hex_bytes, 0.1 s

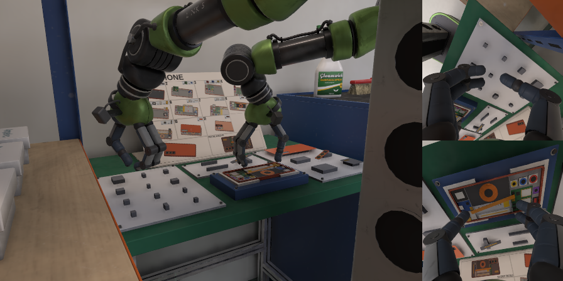R 119 216 727, -3 100 3, -94 -2 -33, 81, tips 0 -50 145, 12 48 146, -12 49 146. L -151 186 572, 0 100 0, -84 0 55, 22, tips 0 20 130, 12 -19 131, -12 -19 131. Base. Camera 271, 0 23 97, 100 2 0

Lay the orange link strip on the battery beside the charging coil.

8028037EC8008008005AF800800800800800800800800800800800800800800800D28800800800800800800800800800800800800
